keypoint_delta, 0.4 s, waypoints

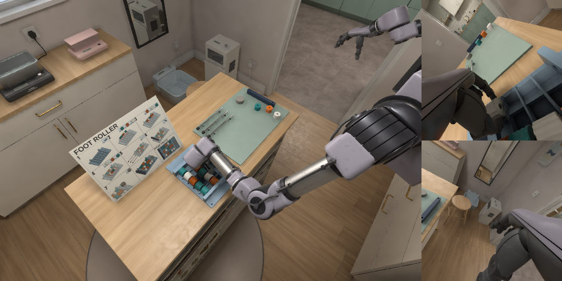R 658 637 986, 0 100 0, -50 0 86, 96, tips 15 -12 123, 26 105 124, 5 106 125, -16 106 122, -40 102 103. L -20 952 573, -16 97 16, -57 4 -82, 19, tips 15 -22 124, 22 -68 125, 5 -44 67, -12 -42 59, -28 -39 53. Base. Camera 1837, 0 81 58, 100 0 0

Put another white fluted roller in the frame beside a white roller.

L500500500497500496503500504t500502500i500499500m500500500r500500499l500500499 B500500500
